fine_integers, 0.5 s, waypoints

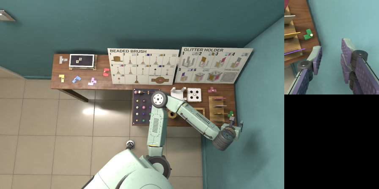R 704 -162 249, 68 -24 -69, 33 -74 58, 30. Base. Camera 308 204 1296, 13 12 -98, 71 -71 1
70355,-16192,24948,24159,7480,8678,3024,0,0,0

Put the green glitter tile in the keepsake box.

76371,-17159,18933,20189,18459,2541,3025,3,-4,0
